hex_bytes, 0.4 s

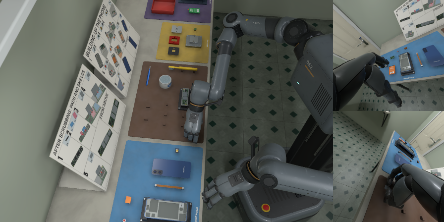R 114 1252 754, -1 100 2, -29 1 -96, 0, tips 17 34 108, 25 57 109, 6 44 75, -13 41 67. L 174 1008 405, 0 100 0, 96 0 28, 96, tips 17 13 122, 29 -106 123, 6 -107 125, -18 -107 121. Camera 2074, 0 82 58, 100 1 0

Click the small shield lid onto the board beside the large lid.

7FA7FD7FD800800801FFF80B8067EE7FB7E47E18007FF7E28008007D68037FF800800800801000800800800800800800800800800800800800
